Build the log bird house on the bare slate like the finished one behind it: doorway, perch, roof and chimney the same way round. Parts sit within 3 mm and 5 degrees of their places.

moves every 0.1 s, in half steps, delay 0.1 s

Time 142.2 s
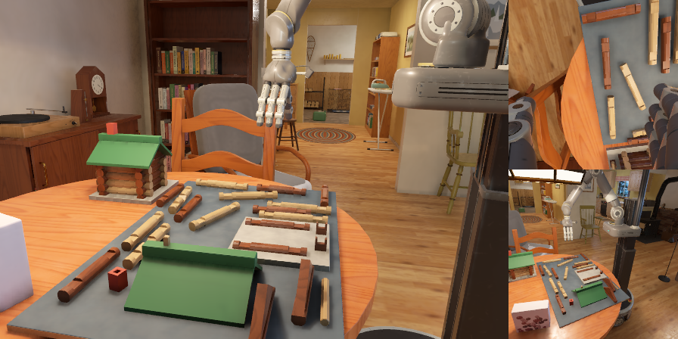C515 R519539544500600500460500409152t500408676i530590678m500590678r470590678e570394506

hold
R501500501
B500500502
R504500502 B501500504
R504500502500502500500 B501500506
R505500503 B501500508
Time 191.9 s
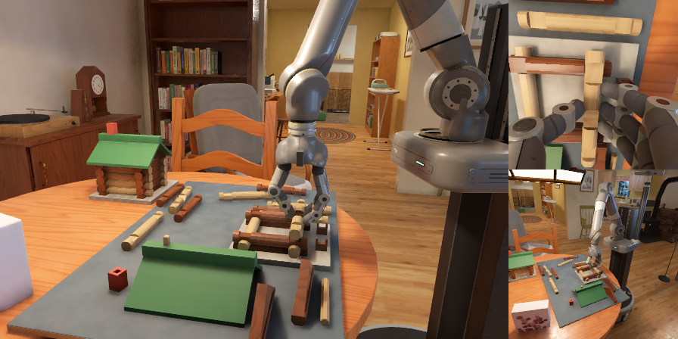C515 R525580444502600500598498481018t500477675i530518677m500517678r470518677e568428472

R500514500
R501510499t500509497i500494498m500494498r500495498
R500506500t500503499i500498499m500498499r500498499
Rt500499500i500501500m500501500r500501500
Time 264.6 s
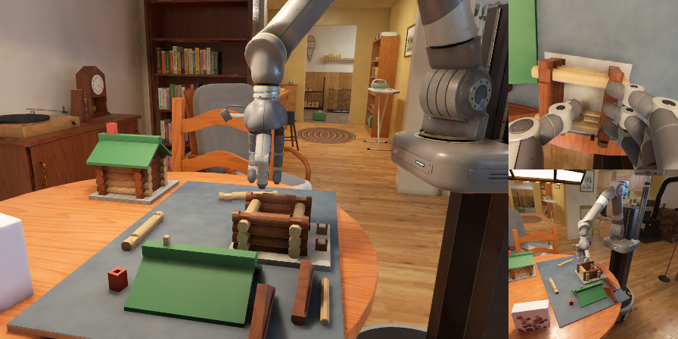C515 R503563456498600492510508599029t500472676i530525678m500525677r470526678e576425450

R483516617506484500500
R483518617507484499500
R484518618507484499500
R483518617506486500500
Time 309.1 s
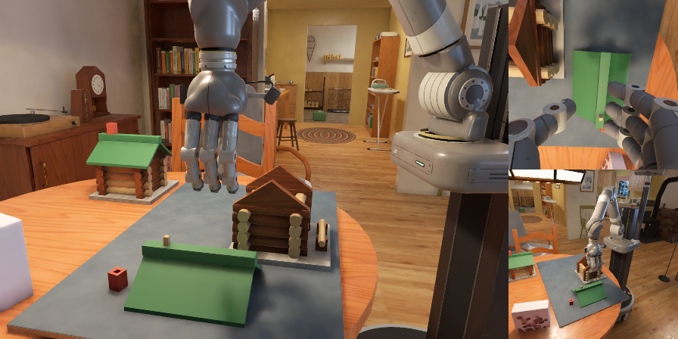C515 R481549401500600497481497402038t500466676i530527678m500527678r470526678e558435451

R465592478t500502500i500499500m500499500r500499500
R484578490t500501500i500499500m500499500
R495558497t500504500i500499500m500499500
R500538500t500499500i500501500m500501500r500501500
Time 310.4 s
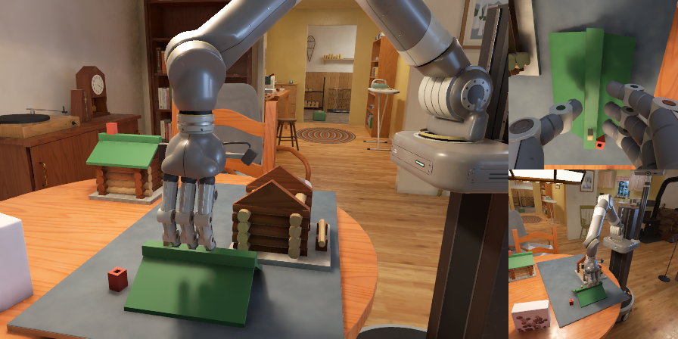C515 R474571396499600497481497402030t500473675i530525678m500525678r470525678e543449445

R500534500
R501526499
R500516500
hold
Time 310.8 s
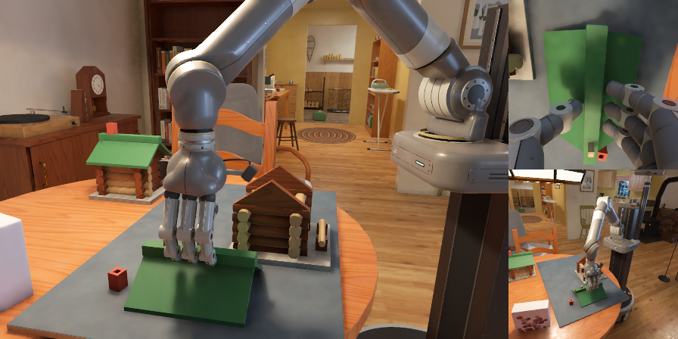C515 R474578396500600497481497402030t500473675i530526678m500525678r470525678e541452444

hold
Rt500503500i500496500m500496500r500496500
Rt500504500i500495500m500495500r500495500
hold
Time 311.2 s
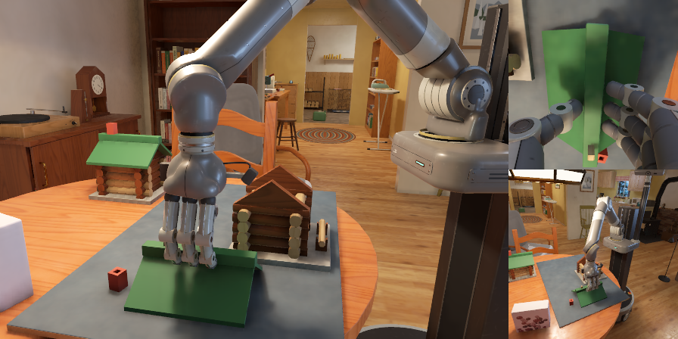C515 R474579396500600497481497402027t500474675i530524678m500524678r470524678e540452444

Rt500504500i500495500m500495500r500495500
Rt500499500i500495500m500495500r500495500
Rt500504499i500498499m500498499r500498499
Rt500514495i500494498m500494498r500494498
Rt500524490i500490496m500490496r500490496
Rt500526488i500488495m500488495r500488495
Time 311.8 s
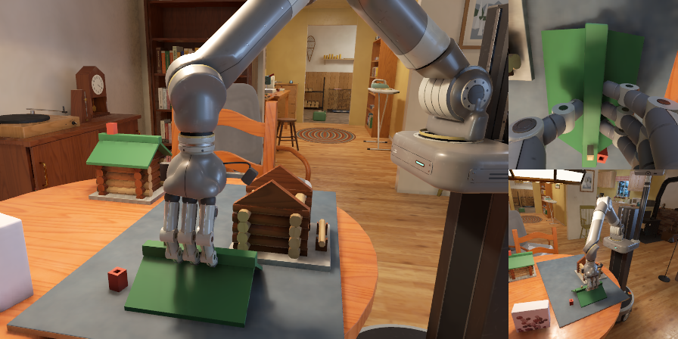C515 R474579396500600497481497402020t500477675i530519678m500519678r470519678e540452444

Rt500526489i500487495m500487495r500487495
Rt500525489
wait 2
R500488500
R500470500
R501444501
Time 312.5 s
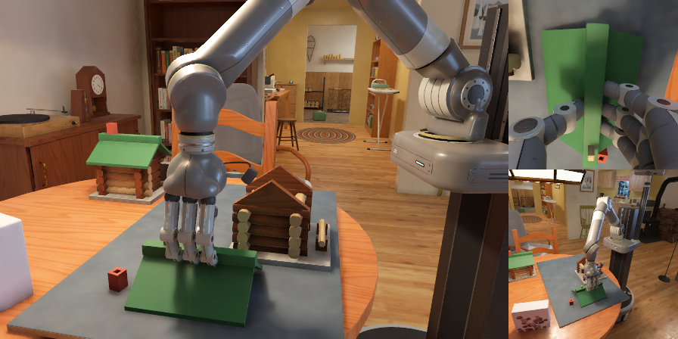C515 R474578396500600497481497402018t500478675i530519678m500519678r470519678e541452444

R503420503
R505398506
R511388512
R518386524500500500500
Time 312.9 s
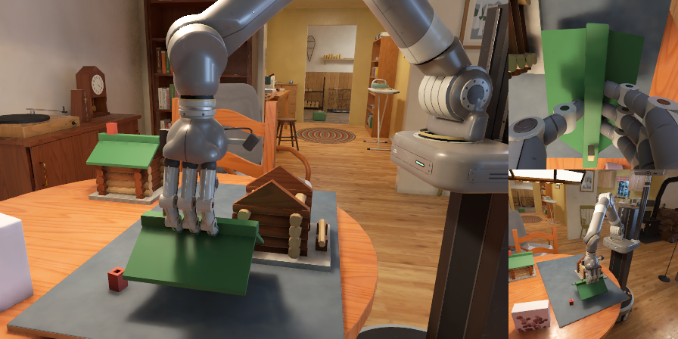C515 R475562397499600497481496402018t500478675i530519678m500519678r470519678e547444447

R528394534500504500500
R535410546500524500500
R542430554501548499500
R543452558500564497500
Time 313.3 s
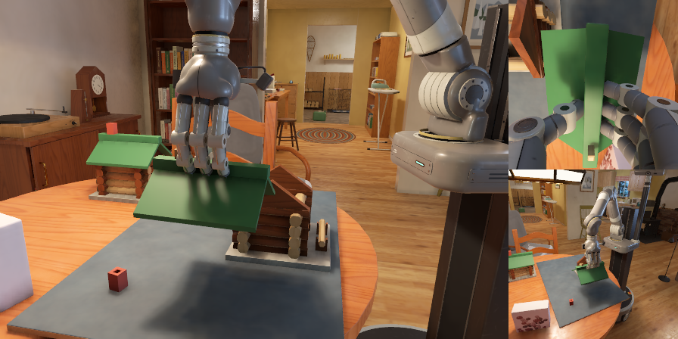C515 R480539404498600496473496404018t500478675i530519678m500519678r470519678e561432452

R545470557500570497500
R542484556501572499500
R542492554501574499500
R542496554501574499500
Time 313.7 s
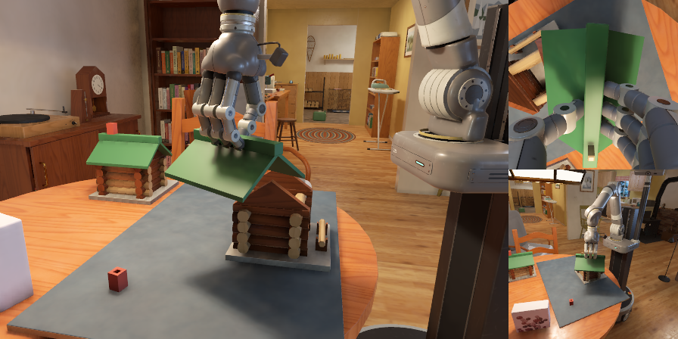C515 R490531417497600497429496430018t500478675i530519678m500519678r470519678e576424455

R541498555500572500500
R543500555500572500500
R546502558501572499500
R546508558501562499500
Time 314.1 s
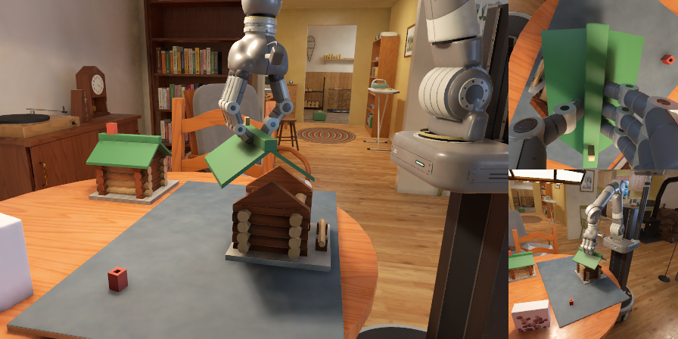C515 R500531429496600499402496480018t500478675i530519678m500519678r470519678e587420458

R543518555500550500500
R534530545500530500500
R522540531501512499500
R512544516
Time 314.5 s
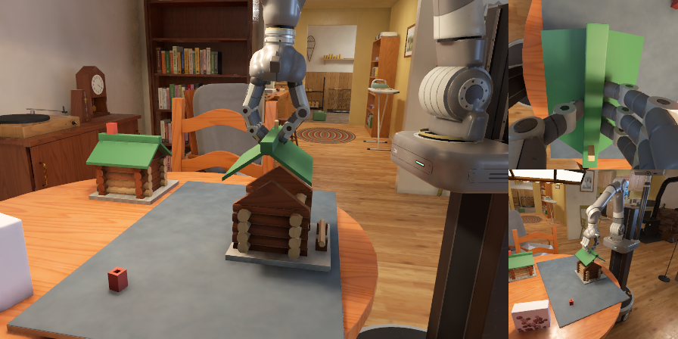C515 R509535441496600501402496518018t500478675i530519678m500519678r470519678e596418460

R507540507
R504528504
R501516501500500500500
hold
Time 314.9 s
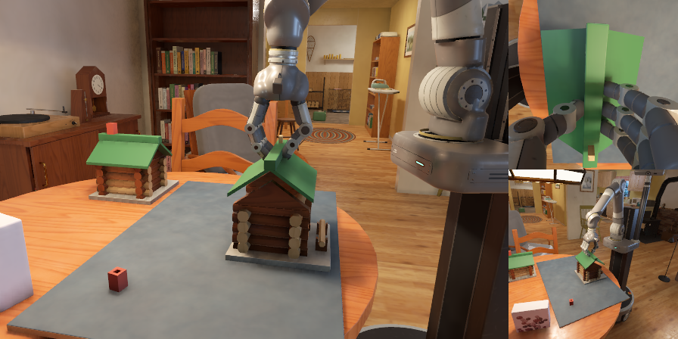C515 R511544444497600501402496520018t500478675i530519678m500519678r470519678e593419460

hold
hold
hold
R500508500
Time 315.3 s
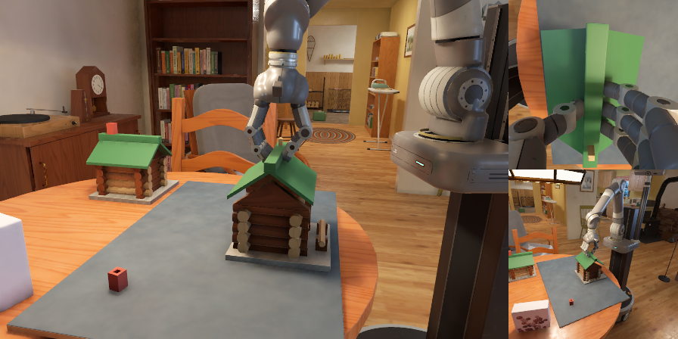C515 R511545444496600501402496520018t500478675i530519678m500519678r470519678e592419460

R500518497500498503500
R500522497
R501522499
R500518500
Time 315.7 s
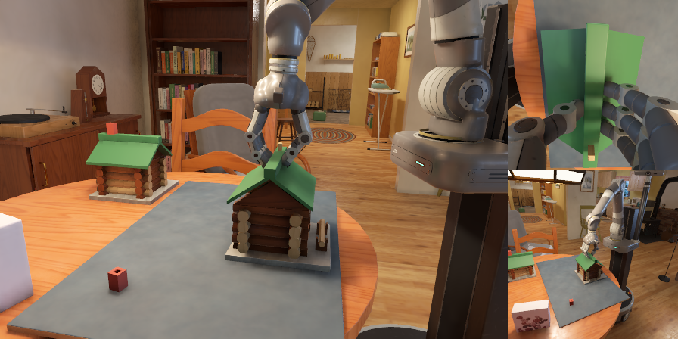C515 R511548443495600501402495519018t500478675i530519678m500519678r470519678e590419460

R499514501t500519493i500490497m500490497r500490497
Rt500506498i500497499m500496499r500497499
R501502501t500499500i500501500m500501500r500501500
Rt500498500i500502500m500502500r500502500
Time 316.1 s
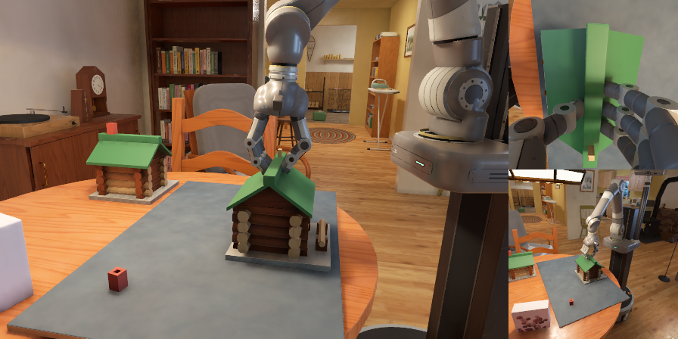C515 R511551443495600501402495519019t500478675i530519678m500519678r470519678e588420459

Rt500497500i500503500m500503500r500503500
R500502500m500503500r500503500
Rt500498500
R500498500t500499500i500502500m500502500r500502500
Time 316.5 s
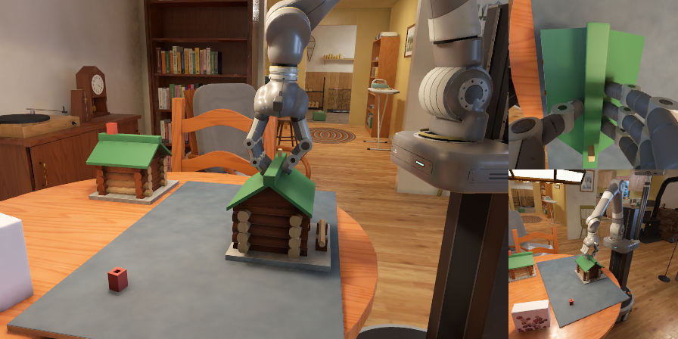C515 R511552443495600501402495519025t500475675i530522678m500522678r470522678e588420459

R500486500t500499500i500502500m500502500r500502500
R500470500i500502500
R497448497t500499500
R489438494i500501500m500501500r500501500
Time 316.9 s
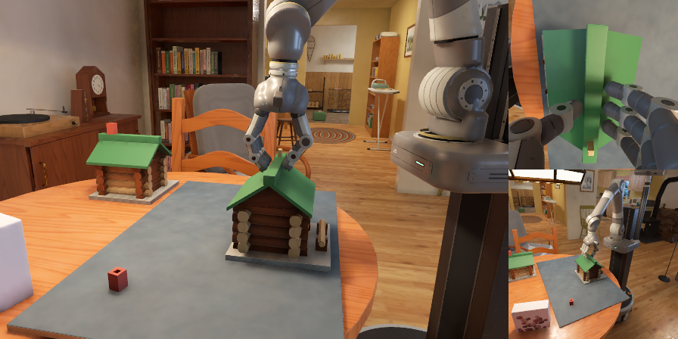C515 R511549443495600501402495519028t500474675i530524678m500525678r470525678e590419460

R471456483500502500500
R452484470
R430514457500504497500
R415534447500508500500
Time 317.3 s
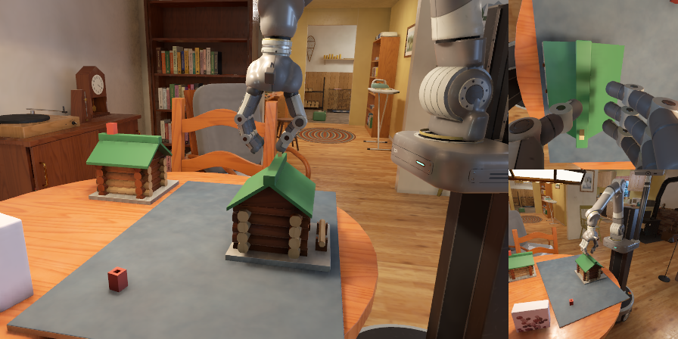C515 R504539440495600501402495520029t500473675i530525678m500525678r470525678e590419459

R404544440500508500500
R402544437499510501500
R399546437500512503500
R400546439500512503500
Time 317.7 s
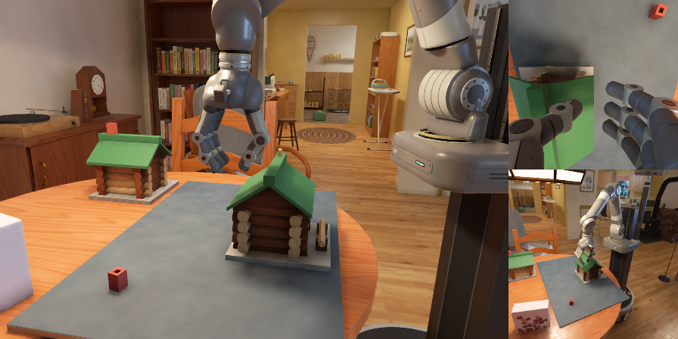C515 R484548427497600501404496526029t500473675i530525678m500526678r470525678e568429452

R399546437500510503500
R399546437500510503500
R403544439498510504500
R404544440498510504500
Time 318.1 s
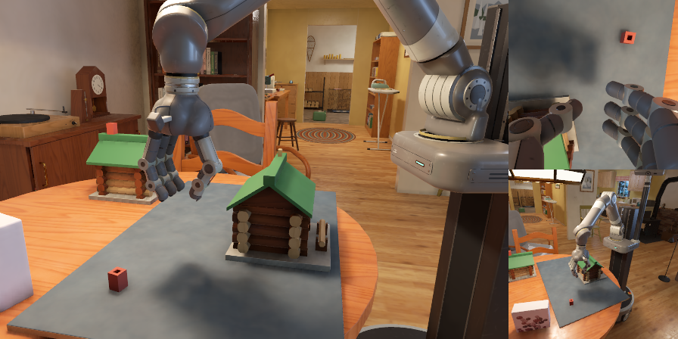C515 R462558413497600503406496534030t500473675i530525678m500526678r470525678e547446442

R410548446500508503500
R418554450500506503500
R441556464
R463556479
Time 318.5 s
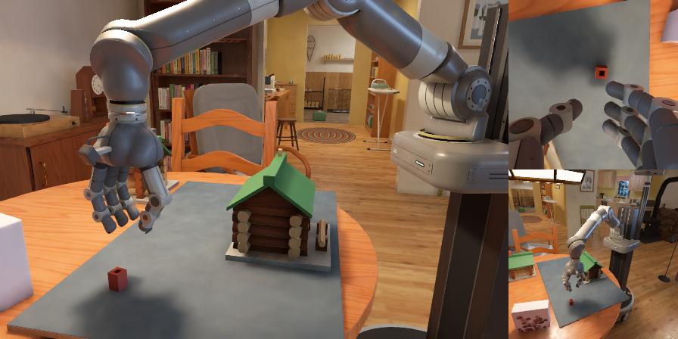C515 R442569400497600503409496540030t500473675i530525678m500526678r470526678e532469433

R478552490
R488548495
R495534497
R499518499
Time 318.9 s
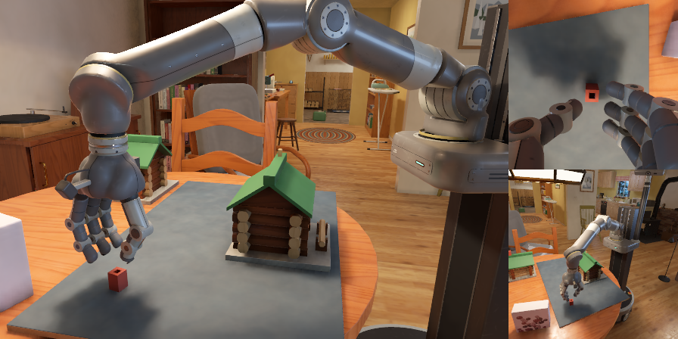C515 R437581397496600503409495541030t500473675i530525678m500526678r470526678e527483430

R500508500
hold
hold
hold
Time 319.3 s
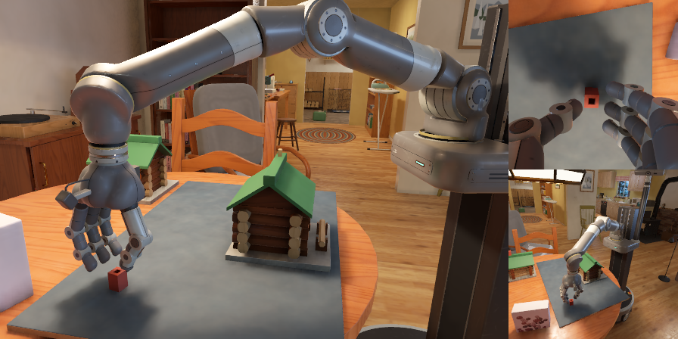C515 R436583396495600502409495541030t500473675i530525678m500526678r470526678e527484430

hold
R501512501
R501524501
R501534501
R500534500
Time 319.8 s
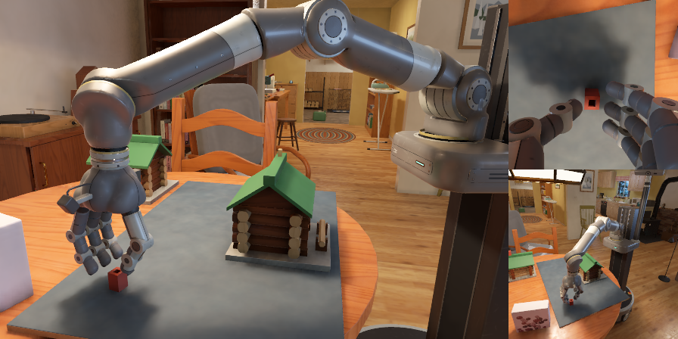C515 R437586397495600502409495541030t500473675i530525678m500526678r470526678e527485430

R500526500
R500514500t500503500i500496500m500496500r500496500
R500506500t500504500i500495500m500495500r500495500
Rm500495500
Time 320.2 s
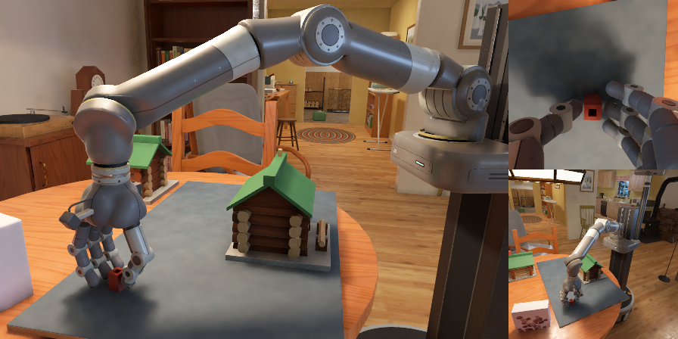C515 R437592397495600502409495541029t500473675i530525678m500525678r470525678e526488430

Rt500504500i500495500m500495500r500495500
R501500501t500504500i500495500m500495500r500495500
Rt500499500i500500499m500499500r500500499
Rt500503499i500500499m500498499r500500499
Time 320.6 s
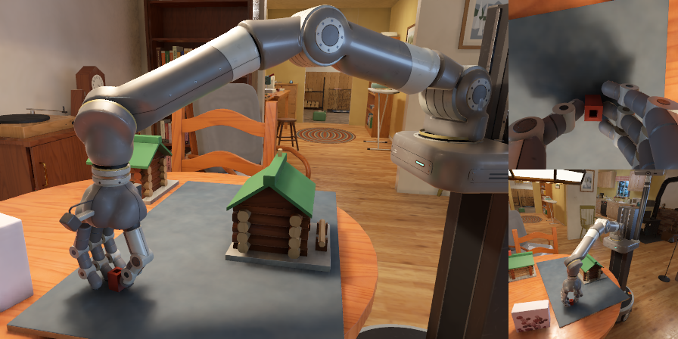C515 R437592397495600502409495541020t500477676i530519678m500520679r470519678e526488430

R500498500t500506498i500499499m500496498r500499499
R500488500t500509497i500497499m500495498r500497499
R500474500
R503454503i500497500m500493498r500497500
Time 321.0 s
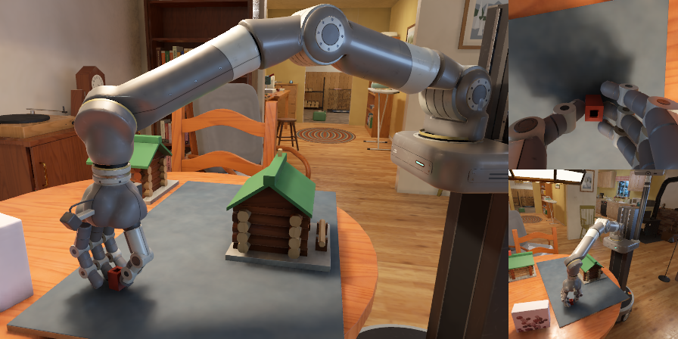C515 R437591397495600502409495541019t500479675i530518677m500521678r470518677e526487430

R509440508i500498500m500492497r500498500
R528442523m500491497
R549450540500498500500i500499500r500499500
R566450554500496500500r500499500
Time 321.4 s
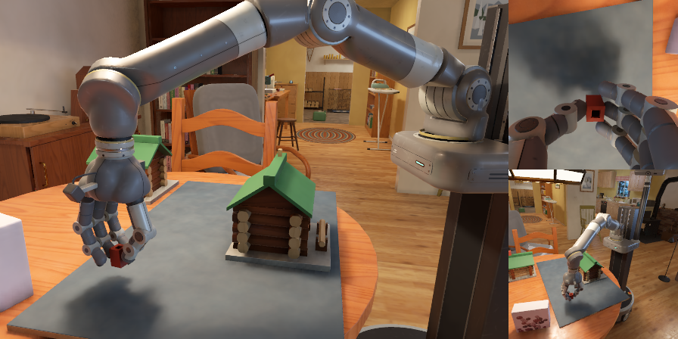C515 R440580399495600502409494541019t500480675i530515677m500522678r470515677e529476432

R578446561499494499500
R582444566500494497500
R582444566501492499500
R582444566501492499500
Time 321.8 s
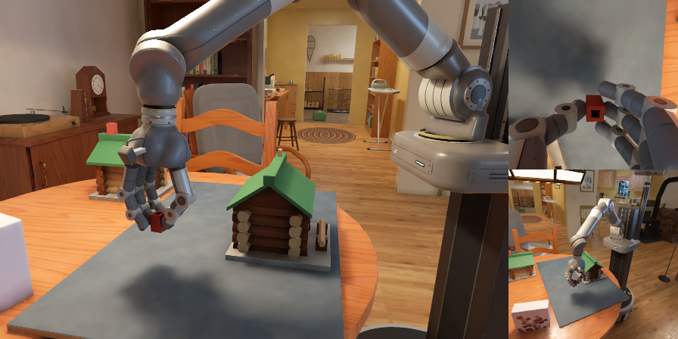C515 R456568412494600502407494537018t500480675i530515677m500521678r470515677e542452441

R584444565500492497500
R582444566500492497500
R581446564502490496500
R581446564502490496500
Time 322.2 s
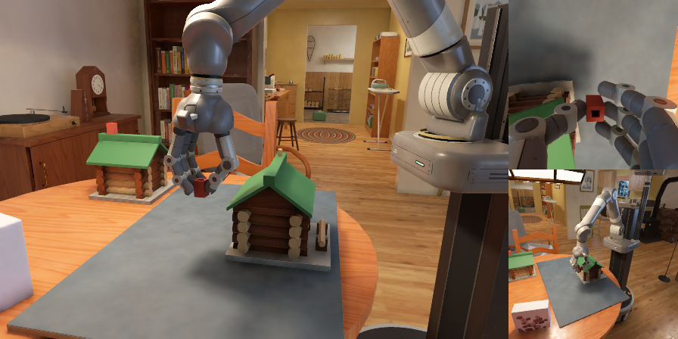C515 R475556427493600501405493531018t500480675i530515677m500521678r470514677e559434451

R580444566500492497500
R581444567500492497500
R582444566500492497500
R580446563501494499500
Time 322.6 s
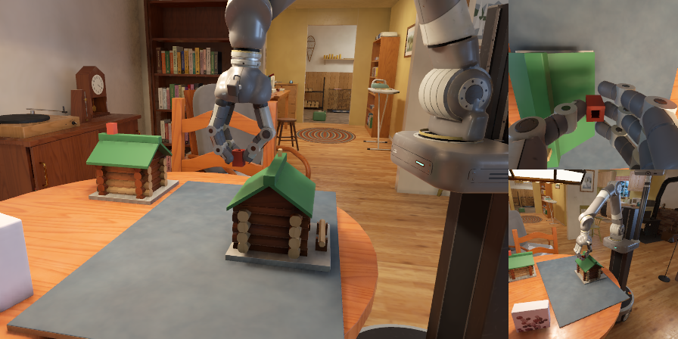C515 R493543442494600501403494524018t500480675i530515677m500521678r470514677e580423458

R573450561503496497500
R561464550502498496500
R544480538500498497500
R527504524
